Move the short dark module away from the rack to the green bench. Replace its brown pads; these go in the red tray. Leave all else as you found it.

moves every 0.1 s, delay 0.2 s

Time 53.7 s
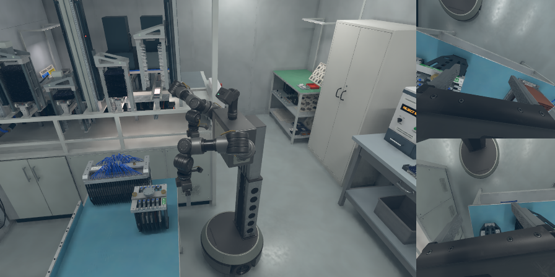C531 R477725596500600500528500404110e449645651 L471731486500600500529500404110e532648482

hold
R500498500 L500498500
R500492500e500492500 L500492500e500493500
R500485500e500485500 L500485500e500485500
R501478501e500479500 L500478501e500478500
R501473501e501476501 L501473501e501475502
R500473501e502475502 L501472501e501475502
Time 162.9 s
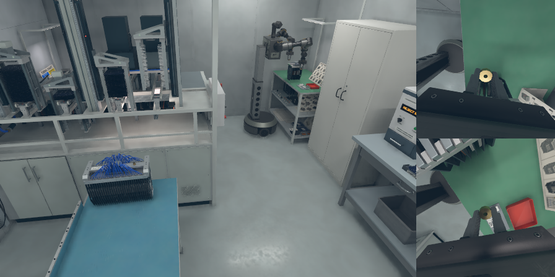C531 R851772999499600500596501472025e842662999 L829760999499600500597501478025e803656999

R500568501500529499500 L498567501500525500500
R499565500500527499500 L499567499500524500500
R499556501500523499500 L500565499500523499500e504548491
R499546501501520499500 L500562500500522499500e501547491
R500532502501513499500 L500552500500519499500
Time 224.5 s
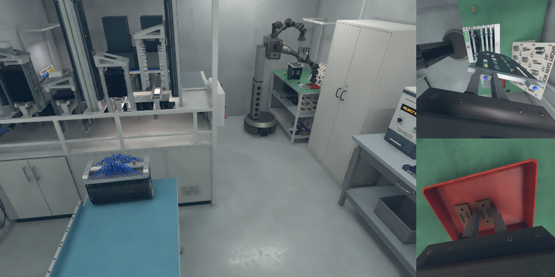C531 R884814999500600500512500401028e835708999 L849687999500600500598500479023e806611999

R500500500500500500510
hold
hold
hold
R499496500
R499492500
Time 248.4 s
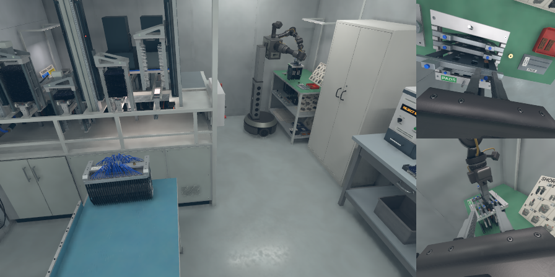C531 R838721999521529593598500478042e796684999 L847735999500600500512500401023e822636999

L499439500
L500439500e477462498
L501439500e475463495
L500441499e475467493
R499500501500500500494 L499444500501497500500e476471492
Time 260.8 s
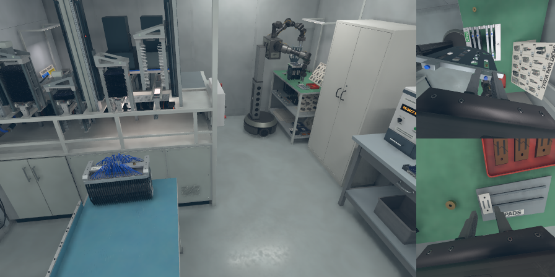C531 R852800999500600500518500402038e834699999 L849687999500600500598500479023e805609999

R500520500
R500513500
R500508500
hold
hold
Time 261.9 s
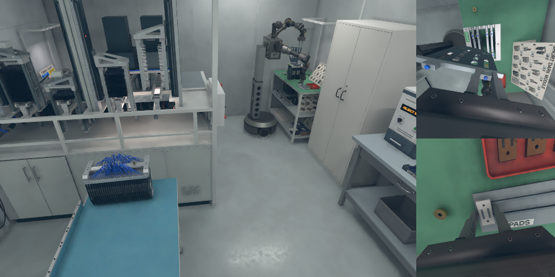C531 R852811999500600500518500402029e832705999 L849687999500600500598500479023e805609999

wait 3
R500495500
R500488500
R500477500501500499500e504483493
R499468501501499499500
R499460505504497497500
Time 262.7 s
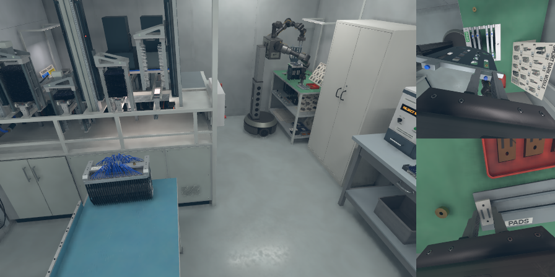C531 R852808999500600500518500402028e833702999 L849687999500600500598500479023e805609999

R498455509507494493500
R497450516512489488500
R496446522516484483500
R496443528521481479500
R494442530523479477500
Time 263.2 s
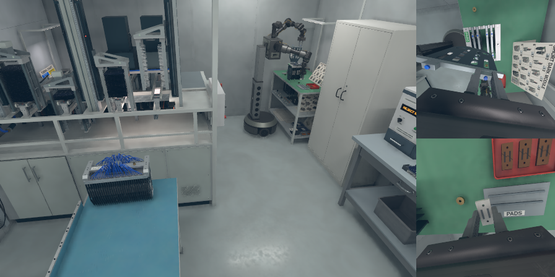C531 R851783999516597517533511406028e830690999 L849687999500600500598500479023e805610999

R493440532524478476500e466497452
R492439532525478475500
R492439532525478476500
R492438531525478475500
R491438533525478475500
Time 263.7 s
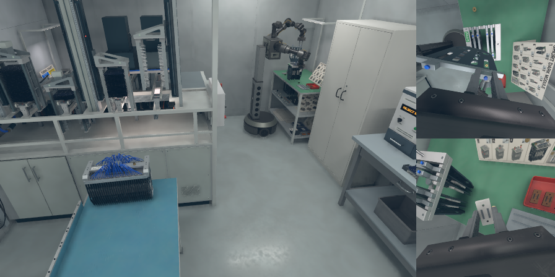C531 R847753999536569562572522434028e814689999 L849687999500600500598500479023e805609999

R491439536525479475500e486515492
R494445542524481477500e502516506
R498452549523484479500
R503464554520488484500
R506476554517492489500
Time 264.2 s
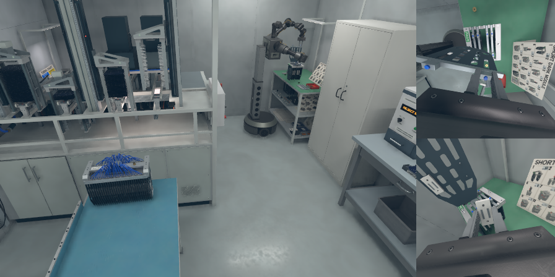C531 R844725999529527592594508468028e810697999 L848687999500600500598500479023e805610999

R507487549513496494500
R506495540509499497500
R505498529e514512527
R504500520
R503499513
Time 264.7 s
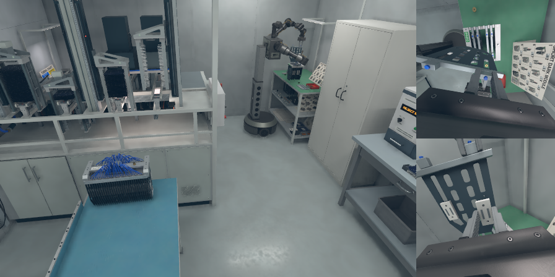C531 R847716999522501598598501478028e821709999 L849687999500600500598500479023e805609999

R502501508
hold
R500500501
hold
hold
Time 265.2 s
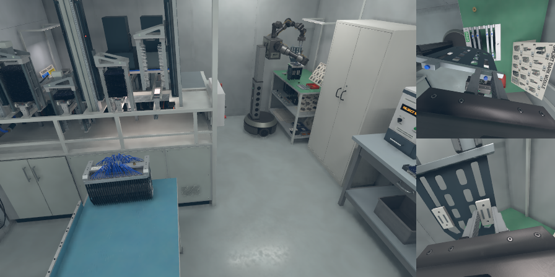C531 R848716999522501598598501478028e823709999 L849687999500600500598500479023e805609999

hold
R500500502501499499500
R501500504
R502499506
R502499507500499500500
R501499507
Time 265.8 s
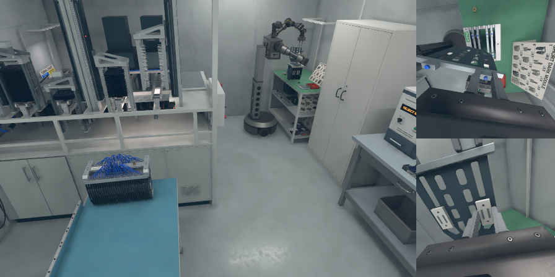C531 R848716999521500598598500479028e823710999 L849687999500600500598500479023e805609999

R500500506
R500500504
R500500503
hold
hold
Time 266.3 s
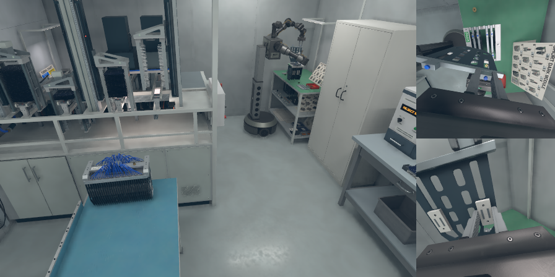C531 R849716999521500598598500479028e825710999 L849687999500600500598500479023e805609999

hold
R500499500500500500534
hold
hold
hold
hold
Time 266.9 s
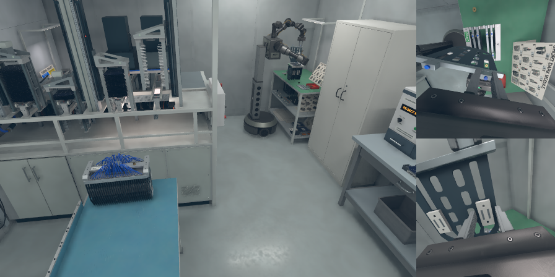C531 R849716999521500598598500479056e825710999 L849687999500600500598500479023e805609999

hold
R499501500 L499499500500502500500
R499501499 L499499500500507500500
R500501498 L499499500500515500500
L499499501500523501500
L499499501500531501500
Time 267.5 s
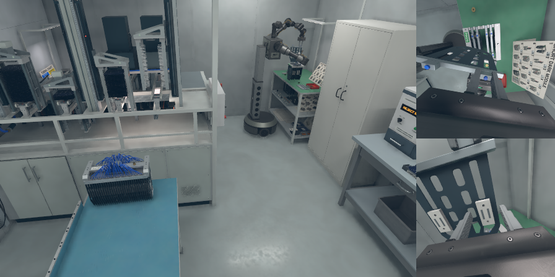C531 R849716999521500598598500479062e824710999 L849687999500600500596500472023e805609999

L499499501500538500500
R499500500 L499499501500542500500e491491497
L499499501500544500500
L498499501500544501500
L499499501500544500500
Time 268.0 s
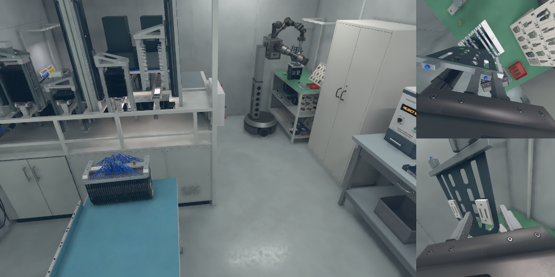C531 R849717999521500598598500479062e824710999 L849687999500600500561500421023e801606999

R500500501500500500474 L500499501500541500500
R501500504 L500499501500536500500e492493494
R501500507 L499499501501528501500
R501499509 L499499501501520500500
R501499508 L500499501500512500500
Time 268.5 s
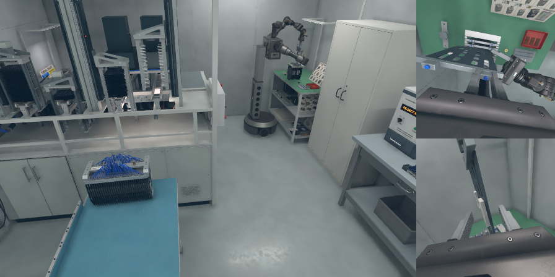C531 R849717999521500598598500479043e825710999 L849687999500600500494500400023e798602999

R501500506 L500499501
R501500504500500500464
R500500504
L499499500501500499500
L498499499
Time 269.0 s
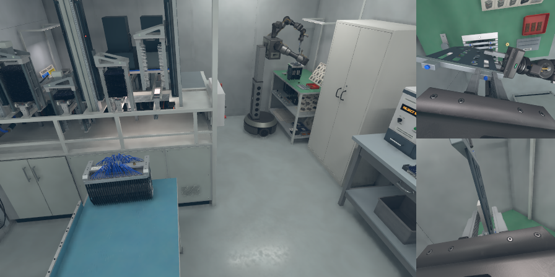C531 R850717999520500598598500480015e826711999 L849687999500600500479500402023e797602999

hold
R501500501
R501500501
hold
hold
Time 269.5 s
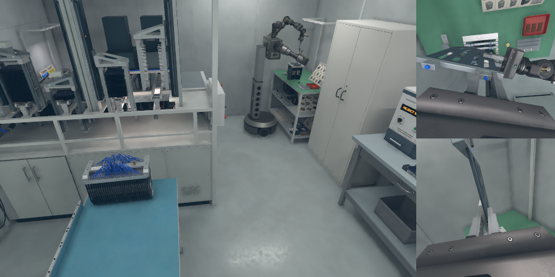C531 R850716999520499598598500480011e826711999 L849687999501600501479501402023e797602999

hold
hold
hold
R500500500499500501531
hold
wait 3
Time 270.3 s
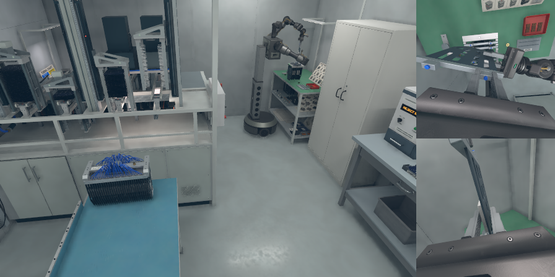C531 R850716999520500598598500480036e826711999 L848687999500600500479500402023e797602999

R500500500
R500500499
R499500496
R497500490
R495500480 L499499498500498500500
R493500470 L499499496500496500500
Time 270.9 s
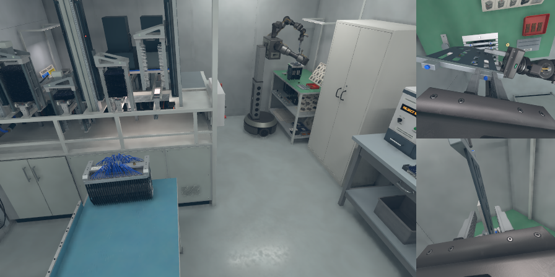C531 R849717999520500598598500480042e826710999 L849687999500600500479500402023e797602999

R491500462499500500500e484489466 L498499492501491500500
R490501457497500500500e481484461 L497499488501488500500
R489502451494500501500e477477457 L497499486501485500500
R488505448491500502500e473473456 L497499487500485500500
R487506445489501502500e468469454 L498499490500488500500
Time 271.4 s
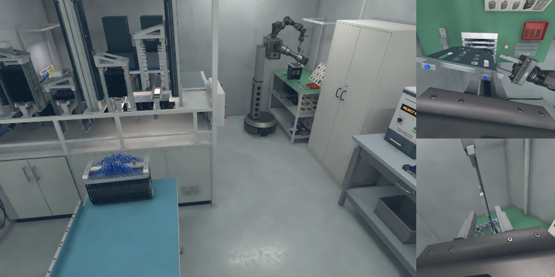C531 R845717999521505598598500479042e817704999 L848687999500600500496500400023e798603999

R486506447488500502500 L498499494500492499500
R488505453489500502500 L498499497500495499500
R490505461490500502500 L499499498500497500500
R492504471492500502500
R495503479494500501500 L500499500501499500500
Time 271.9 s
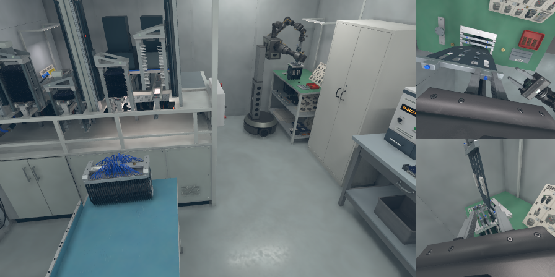C531 R839720999521523595598500478042e800690999 L847687999500600500510500401023e799604999

R497502487497500501500
R499501492498500501500
R499500497
hold
hold
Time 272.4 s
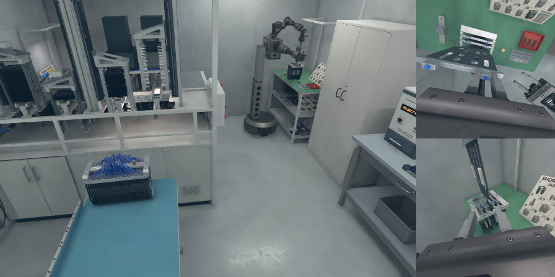C531 R837721999521529593598500478042e795687999 L847687999500600500511500401023e799604999

R500500500
L500500500
L500504500
L499510500
L499519501
L500527501
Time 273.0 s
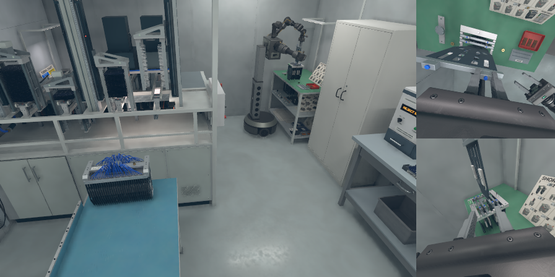C531 R837721999521529593598500478042e795687999 L847689999500600500511500401023e800605999

L500534501
L500540500
L500547500e520523500
L500553500e522527498
L499558500e523532497
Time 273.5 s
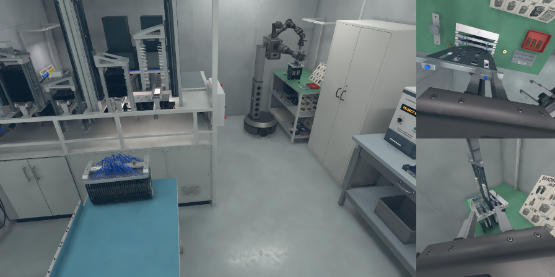C531 R838721999521530593598500478042e795687999 L847708999501600500511500401023e809614999

L499559500e523535495
L499558500e521536494
L499554501e519536495
L499545501e518539500
L499536500
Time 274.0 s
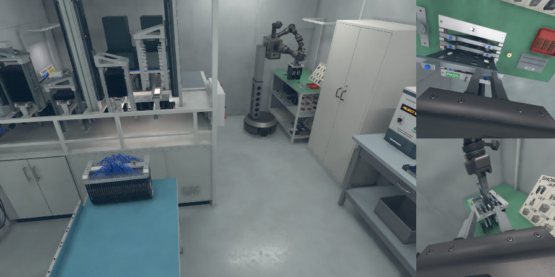C531 R838721999521530593598500478042e795687999 L847738999500600500511500401023e821632999

L499526500
L499519500
L499515500
L500514500
L500510501
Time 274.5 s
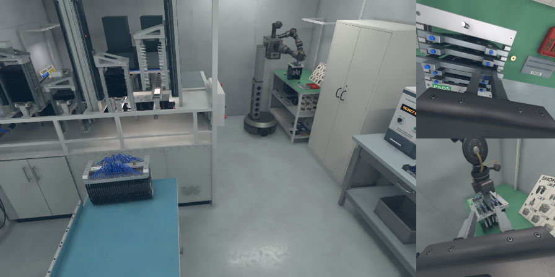C531 R837721999521530593598500478042e795687999 L847753999500600500511500401023e825645999

L500508501e503510502
Le502507503
hold
hold
hold
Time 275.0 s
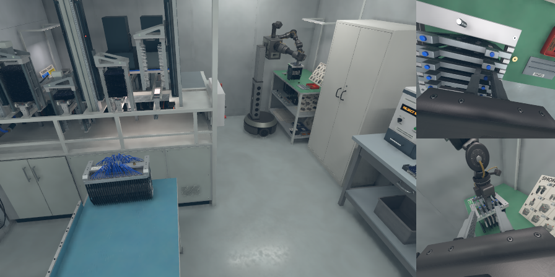C531 R837721999521530593598500478042e795687999 L847756999500600500511500401023e826648999

L500502500500500500515
hold
hold
hold
L500498500
L500494500
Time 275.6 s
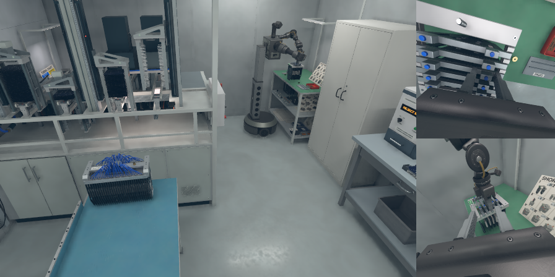C531 R837721999521530593598500478042e795687999 L847756999500600500511500401038e827649999

L500484500
L500474500
L499469510500500500540
L498471525500500500540
L499479541500500500540e490479536
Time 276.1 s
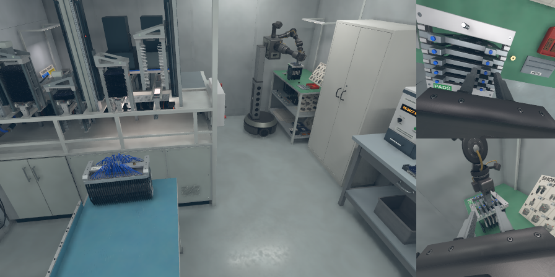C531 R837721999521529593598500478042e795687999 L847745999501600500511500401045e825642999

L499491553500500501528
L499498559e492501553
L499501561
L499501560e487508556
L498500559e484509554
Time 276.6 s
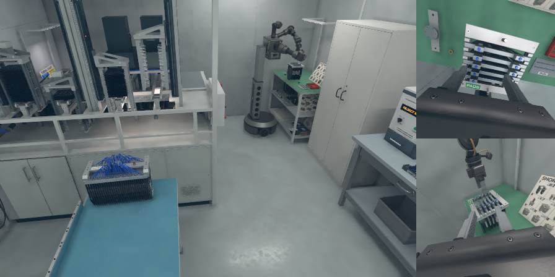C531 R837721999521530593598500478042e795687999 L847742999500600500511500401080e820638999

L497499558e481512554
L498500559e479512550
L498500559e477514547
L499500559e475513544
L499503558
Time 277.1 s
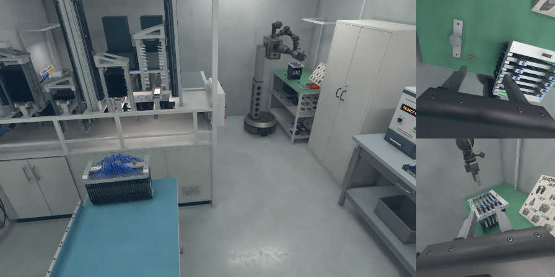C531 R837721999521529593598500478042e795687999 L846742999500600500511500401080e810644999

L498508557
L498518554e479521531
L499531548
L500546538
L500558525e499542510
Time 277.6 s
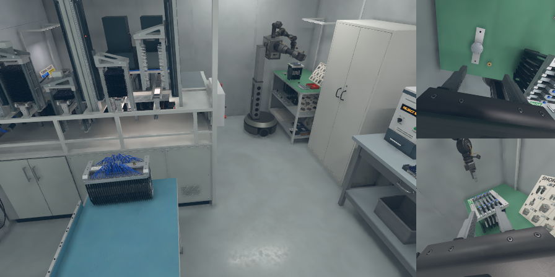C531 R837721999521530593598500478042e795687999 L845751999500600500511500401080e799653999

L500563512e504547504
L500563504500500499500e507544497
L500558499e509536493
L500550498
L500537498
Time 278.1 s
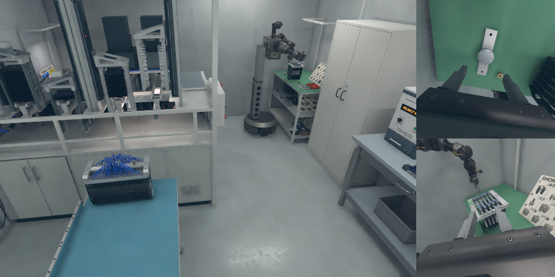C531 R838721999521530593598500478042e795686999 L845780999499600500510500401080e801674999

L500526499
L500517500
L500510499
L500505499
hold
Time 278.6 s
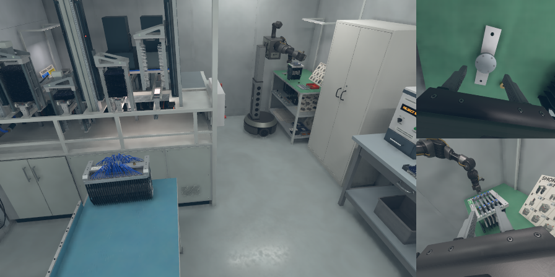C531 R837721999521530593598500478042e795687999 L845793999500600500511500401080e803683999

hold
L500500500
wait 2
L500504500
L500509500
L500517499
L500524500
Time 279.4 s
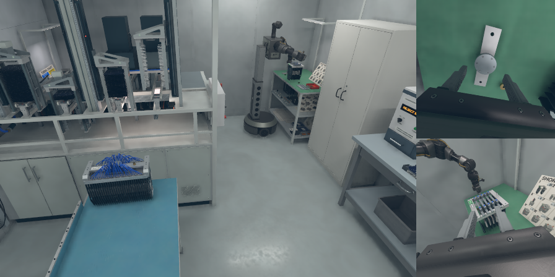C531 R837721999521530593598500478042e795687999 L845795999500600500510500401080e803684999

L500527500
L500527500
L500522499
L500517500
L501511500
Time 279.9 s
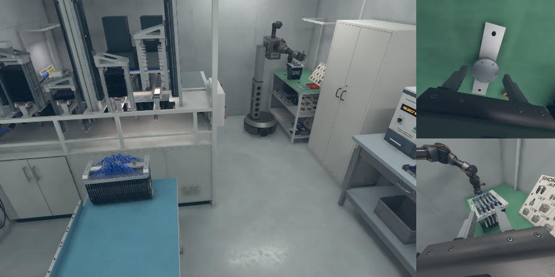C531 R837721999521530593598500478042e795687999 L845807999500600500510500401080e805694999

L500507500
hold
hold
L500500500500500500460
L500500500500500500460
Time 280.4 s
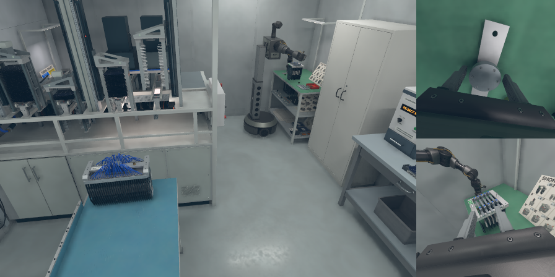C531 R837721999521530593598500478042e795686999 L845811999500600500510500401080e805696999

L500500500500500500460
L499500500500500500460
L500500500500500500490
L500500500500500500490
L500500500500500500490
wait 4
L500495500
L500489500
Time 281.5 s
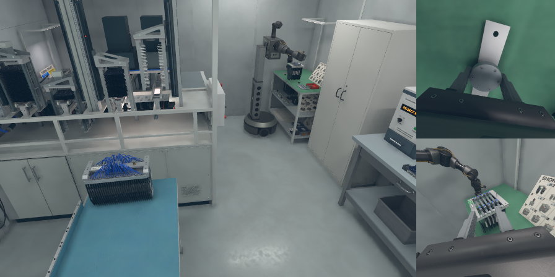C531 R837721999521530593598500478042e795687999 L845811999500600500510500401062e805696999

L500477500
L500466499
L500452499e498465512
L500443500
L500435500
